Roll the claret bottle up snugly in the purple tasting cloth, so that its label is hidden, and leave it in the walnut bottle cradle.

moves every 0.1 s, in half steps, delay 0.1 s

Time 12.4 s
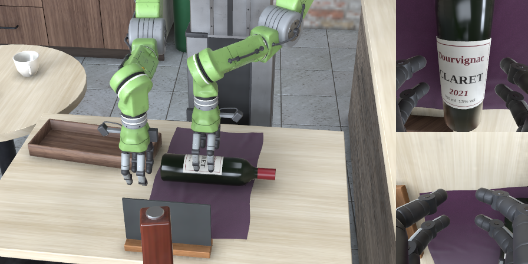C533 R463743570500600500517500599032t518476646i518524647m482524647r482476647e467686646 L503745595500600499484499401086t518552646i518450646m482449646r482552647e554683654

L500492503
hold
hold
hold
hold
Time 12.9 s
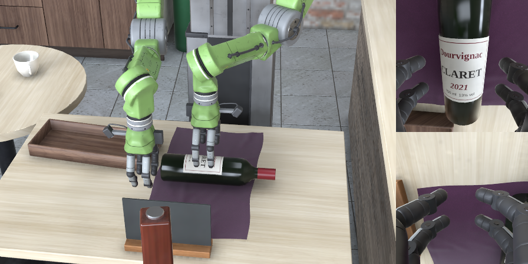C533 R464744569500600500517500599032t518476646i518524647m482524647r482476647e467686646 L503743595500600499484499401085t518551647i518449646m482449646r482552647e554683653

hold
R500496503 L504500502
hold
L501498502
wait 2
R508506493 L504496483t500495500i500506500m500506500r500495500
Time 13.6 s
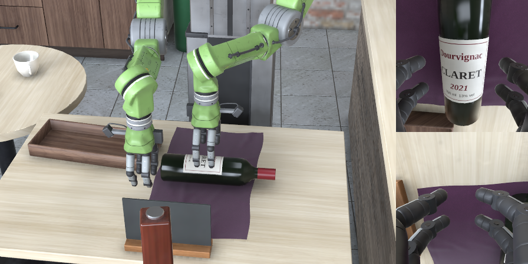C533 R464743570500600500517500599032t518476646i518524647m482524647r482476647e467686647 L503743595500600499484499401085t519551647i518449646m482449646r482552647e554683654

R512512484 L508494464t500489500i500512500m500512500r500489500
R516516478 L511492448t500489500i500513500m500512500r500488500
R516516476 L512492441i500512500m500512500r500488500
R516518476498498501500 L514492437500498500500t500496500i500512500m500512500r500488500
R516520476 L517498435t500494500i500512500m500512500r500488500
